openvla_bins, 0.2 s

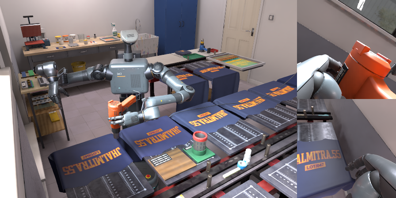R -537 16 1421, 35 71 61, -18 69 -70, 71, tips 17 -13 122, 29 105 124, 6 44 75, -13 40 67. L -188 110 1321, -82 8 57, 54 -26 80, 74, tips 17 -5 124, 28 -100 125, 6 -92 125, -14 -43 56. Base. Camera 937, -2 -90 -44

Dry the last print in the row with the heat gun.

128 128 128 128 128 128 187 128 128 128 128 128 128 128 128 128 128 128 128 135 127 139 129 132 128 158 128 128 128 128 128 128 128 128 128 128 128 128 128 128 128
